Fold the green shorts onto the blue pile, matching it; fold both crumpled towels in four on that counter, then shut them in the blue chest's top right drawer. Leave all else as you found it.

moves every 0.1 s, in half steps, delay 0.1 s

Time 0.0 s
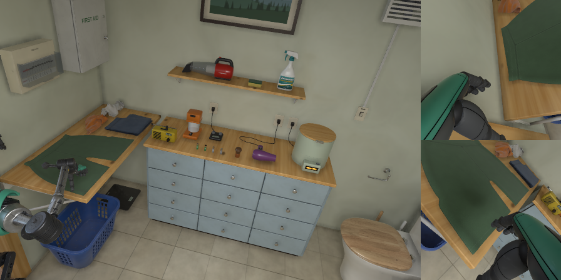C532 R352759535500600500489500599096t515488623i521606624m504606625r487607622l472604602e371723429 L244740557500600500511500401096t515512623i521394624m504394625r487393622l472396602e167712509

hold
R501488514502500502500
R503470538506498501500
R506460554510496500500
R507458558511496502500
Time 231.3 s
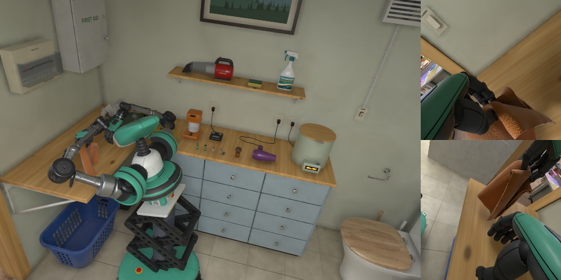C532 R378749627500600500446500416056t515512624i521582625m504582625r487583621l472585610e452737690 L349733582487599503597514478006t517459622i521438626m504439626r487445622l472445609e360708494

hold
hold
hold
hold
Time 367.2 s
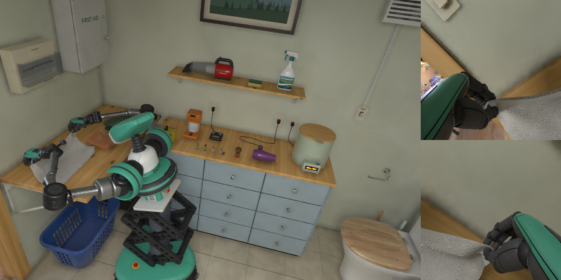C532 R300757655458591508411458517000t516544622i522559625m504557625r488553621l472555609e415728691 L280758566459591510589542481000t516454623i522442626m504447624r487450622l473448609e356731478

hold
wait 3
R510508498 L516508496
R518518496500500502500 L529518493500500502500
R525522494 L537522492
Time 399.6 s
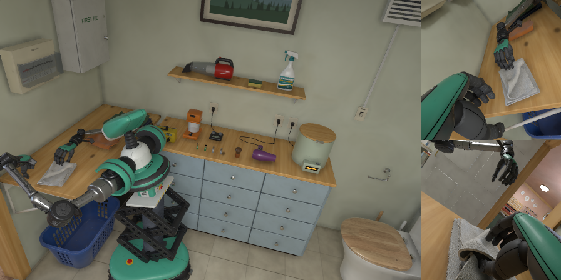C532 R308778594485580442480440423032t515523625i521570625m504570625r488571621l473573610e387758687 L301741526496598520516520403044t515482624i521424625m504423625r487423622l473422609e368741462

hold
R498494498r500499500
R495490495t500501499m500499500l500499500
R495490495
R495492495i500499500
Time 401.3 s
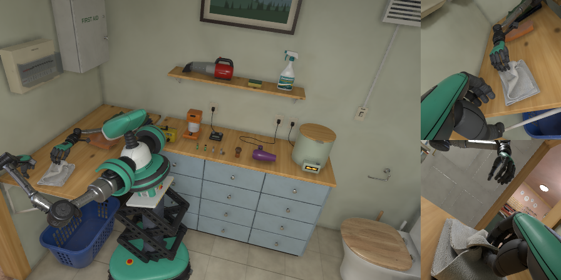C532 R303776592485580442480440423006t516540621i521560624m504562624r488561622l472563609e383757683 L301741526496598520516520403044t515482624i521424625m504423625r487423622l473422609e368741462

Rt501511496m500496499r500498500l500498500
R500500502i499492498m500496499r500497500l500497500
R500500502t501512496i500491498m500495499
R500500502
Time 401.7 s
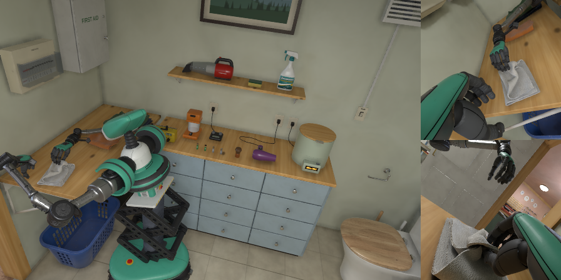C532 R303776592485580442480440423005t516541621i520559624m504561624r488558622l472560609e383757683 L301741526496598520516520403044t515482624i521424625m504423625r487423622l473422609e368741462

Rt501513495i500490497m500495498r500498500l500498500
Rt501514494m500494498r500498500l500498500
Rr500498500l500498500
Ri499489496
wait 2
R517500502
R532498505t502515494
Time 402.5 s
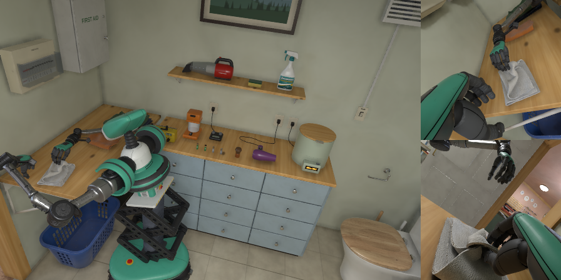C532 R303776592485580442480440423004t516541622i520559625m504560625r488556622l472557609e384757684 L301741526497598520516520403044t515482624i521424625m504423625r487423622l473422609e368741462

R535498508r500499500e526492525
R533498509
R533498509l500499500
R531500511
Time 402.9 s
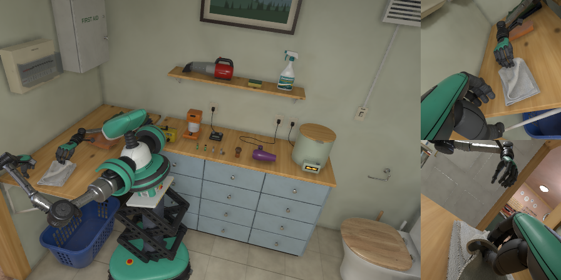C532 R312776594485580442480440423004t516541622i520559625m504560625r488555622l472557609e390756689 L301741526497598520516521403044t515482624i521424625m504423625r487423622l473422609e368740462

R525500511
R521500510
R514500507500500500500t501514495i500489497
R507500505t501513495
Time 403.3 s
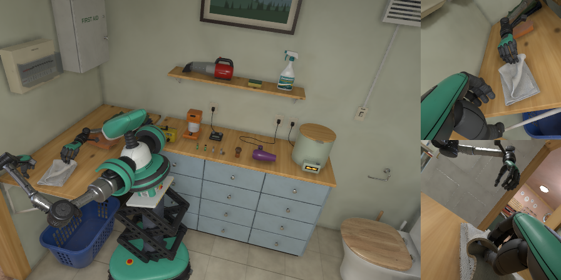C532 R316776597484580442480440423004t516541622i520559625m504560625r488555622l472556609e394756692 L301741526497598520516520403044t515482624i521424625m504423625r487423622l473422609e368740462

R504498501t501508497i500493498m500497499r500502500l500502500
Rt500498500i500499499m501500500r500505500l500506500
R504498501t499488502i500507500m500506500r500508499l500509500
R505496505t499491502i500503500m500503500r500506500l500506500
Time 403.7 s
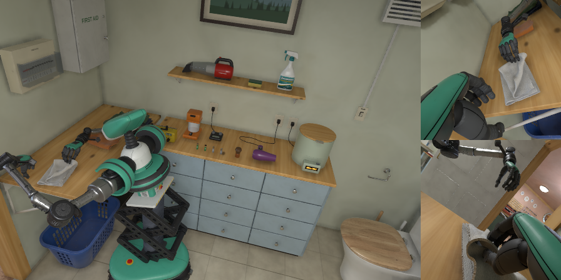C532 R317776597485580442480440423009t516537623i521561625m504561625r488560622l472562609e394756693 L301741526497598520516520403044t515482624i521424625m504423625r487423622l473422609e368740462

R507492511t499487502i500508501m500507501r500509500l500508500
R508488519t500495500i500503500m500502500r500504500l500504500
R510484524t500495500i500505500m500505500r500506500l500506500
R513482528
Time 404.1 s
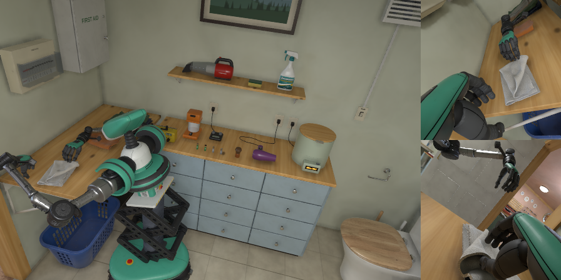C532 R318774600484580442480440423025t515526624i521567625m504566625r488566621l472569609e397756695 L301741526497598520516520403044t515482624i521424625m504423625r487423622l473422609e368740462

R513482528e520486514
R510480526
R510476524
R509476523
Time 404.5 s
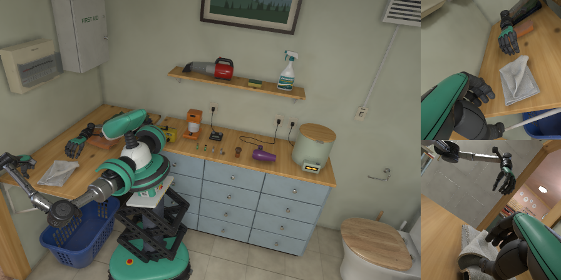C532 R321770606484580442480440423030t515525624i521569625m504569625r487570622l472572609e401753697 L301741526497598520516520403044t515482624i521424625m504423625r487423622l473422609e368740462

R505484513
hold
R500500500
hold
R500502498
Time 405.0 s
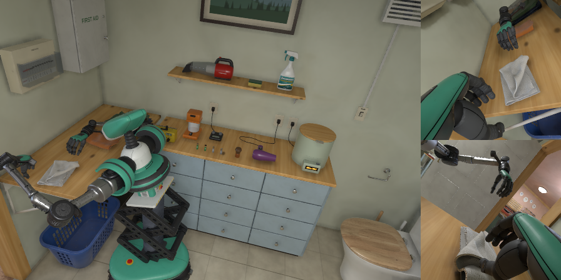C532 R321767608485580442480440423030t515525624i521569625m504569625r487570622l472572609e402753698 L301741526497598520516520403044t515482624i521424625m504423625r487423622l473422609e368740462

R495514489498498500500
R491524477498496500500
R490526474498496500500
R490522474498496500500
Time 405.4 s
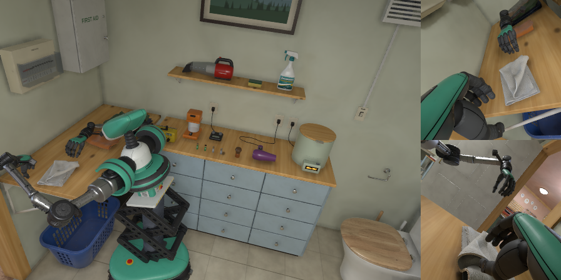C532 R320771604486579441482439423030t515525624i521569625m504569625r487570622l472572609e399755696 L301741526496598520516520403044t515482624i521424625m504423625r487423622l473422609e368740462

R494518473
R494514475
R495510479
R496506481e488496492
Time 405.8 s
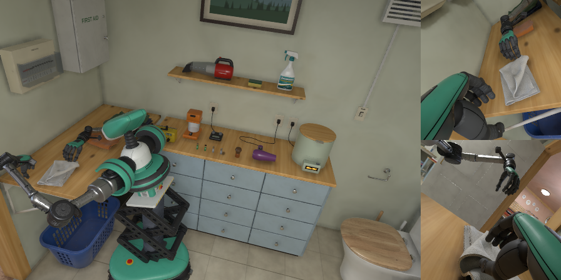C532 R318775599487579440483438423030t515525624i521569625m504569625r487570622l472572609e395758693 L301741526496598520516520403044t515482624i521424625m504423625r487423622l473422609e368740462

R496502482
R497500486t500501500i500499500r500498500l500498500
R498500490m500499500r500499500l500499500
R498498492
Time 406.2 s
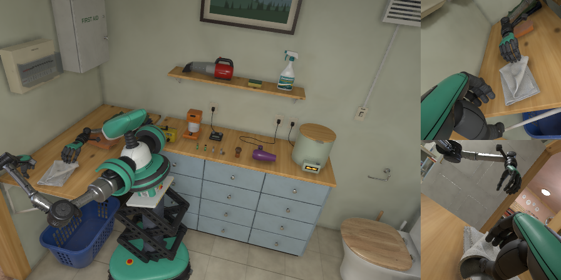C532 R318775595487579440483438423028t515525624i521568625m504569625r488569622l472571609e393757692 L301741526497598520516520403044t515482624i521424625m504423625r487423622l473422609e368740462

hold
hold
hold
R502502502498500500500
R503504503494500501500
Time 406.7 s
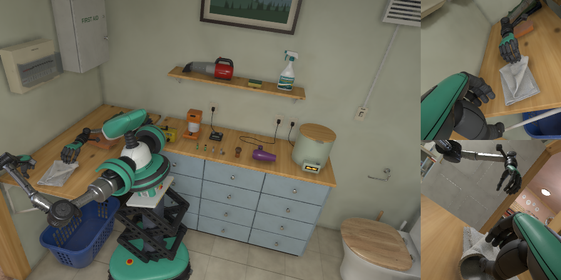C532 R318775595486578440483438423028t515525624i521568625m504568625r488569622l472571609e393757692 L301741526496598520516520403044t515482624i521424625m504423625r487423622l473422609e368740462

R503506503494500501500
R505506503494500501500
R505506503494500501500e508524500
R503506503494500501500e508528498
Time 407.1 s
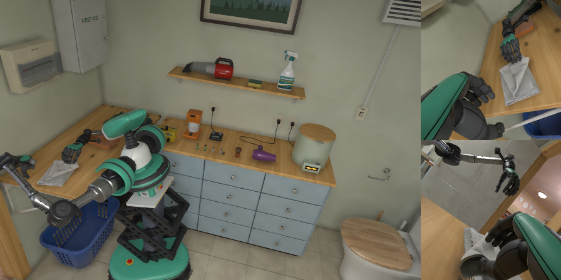C532 R318777596485575436484434426028t515525624i521568625m504568625r488569622l472571609e395761692 L301741526496598520516520403044t515482624i521424625m504423625r487423622l473422609e368740462

hold
hold
hold
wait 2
R499496494510500498500t500498500i500502500m500502500r500502500l500502500
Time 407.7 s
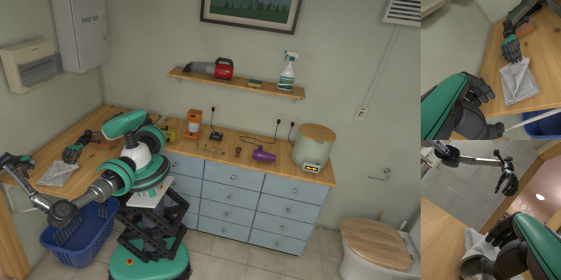C532 R318777596485574435484433427028t515525624i521568625m504568625r488569622l472571609e396763692 L301741526496598520516520403044t515482624i521424625m504423625r487423622l473422609e368741462

R497494488518500496500t500497500i500503500m500503500r500503500l500503500
R497494486521500495500t500496500i500504500m500504500r500504500l500504500
R497496488523500495500
R498496492521500495500m500501500r500501500
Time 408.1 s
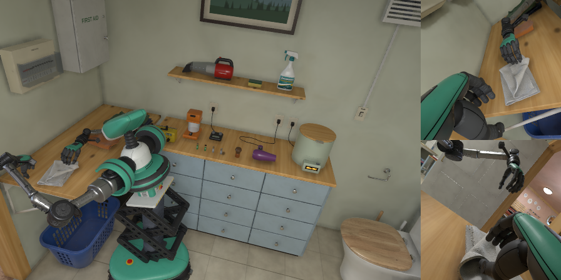C532 R318777594488583445482444419035t515522624i521572625m504572625r487572622l472574609e391756691 L301741526496598520516520403044t515482624i521424625m504423625r487423622l473422609e368741462

R499498494518500496500
R501498494518500496500
R501500496518500496500t500502500i500498500m500498500r500498500l500498500
Rt501506500i500497500m500499500r500494500l500494500
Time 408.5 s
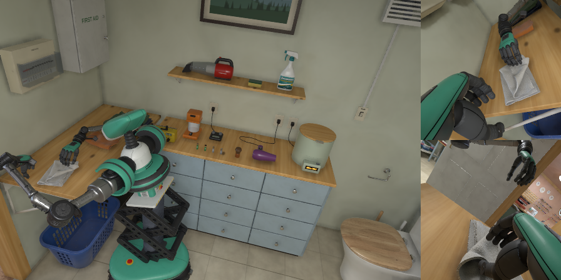C532 R318777593491590457481457412036t515521624i521572625m504572625r487573622l472575609e388749689 L301741526497598520516520403044t515482624i521424625m504423625r487423622l473422609e368741462

R500500502t500502500i500498500m500498500r500498500l500499500
R501500504t500503500i500498500r500495500l500495500
R501500504t501509498i500495499m500497499r500496500l500496500
R501502504t500503500i500496500m500496500r500497500l500497500
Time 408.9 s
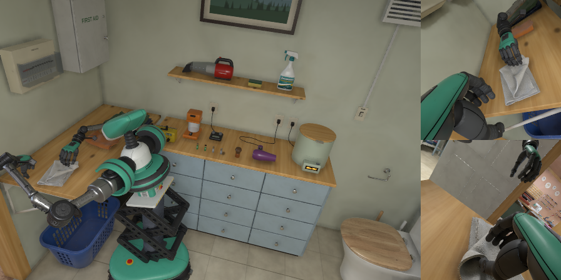C532 R318777594491591460480459411029t515526624i521569625m504570625r487567622l472570609e388749689 L301741526497598520516520403044t515482624i521424625m504423625r487423622l473422609e368741462

R501502506t500502500i500498500m500499500r500498500l500497500
Rt500507498i500496499m500498500r500498500l500497500
R503500505t500502500i500496500m500496500r500496500l500496500
R503500505t500501501
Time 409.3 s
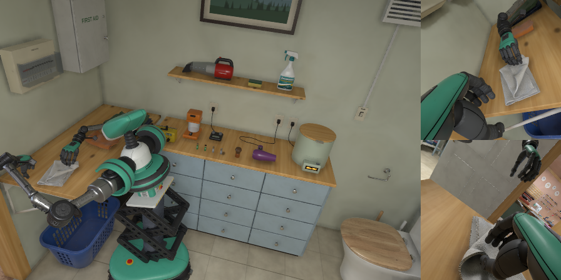C532 R318778595491591460480459411016t516534623i521563625m504566625r487563622l472565609e388749690 L301741526496598520516520403044t515482624i521424625m504423625r487423622l473422609e368741462

R501500506t499499502i500498501m500496501r500496500l500496500
R501500504t500502500i500496500m500496500r500497500e502490502
R501500504t500505500i500495500m500495500r500495500l500495500e503490503
R501498504t500505500i500495500m500495500e502498502
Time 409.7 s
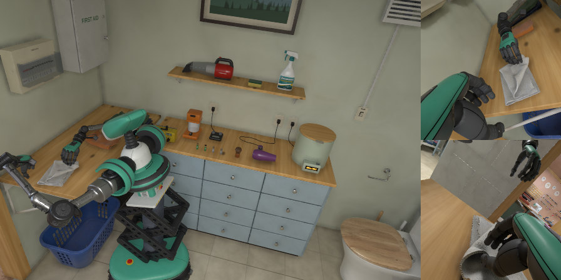C532 R318778596491591460480459411013t515533624i521560625m504561625r487559622l472561610e389748690 L301741526496598520516520403044t515482624i521424625m504423625r487423622l473422609e368740462

R503502503502500500500m500495500
Rt500505498i500496499m500498499r500495500l500496500
Rt500501500i500499500m500498500r500500499l500500499
Rt500501500i500497500m500497500r500497500l500497500
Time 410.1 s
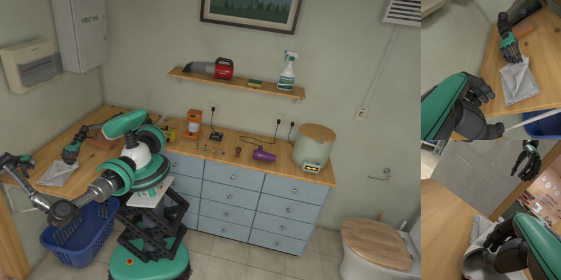C532 R318778597491591460480459411002t515539624i521555625m504556625r487554622l472557610e389748690 L301741526496598520516520403044t515482624i521424625m504423625r487423622l473422609e368740462

Rt500502500i500496500m500496500r500495500l500495500
Rt500504500i500495500m500495500r500496500l500495500
Ri500494499m500495500r500494500l501494500
Rt500505500i500493498m500495500
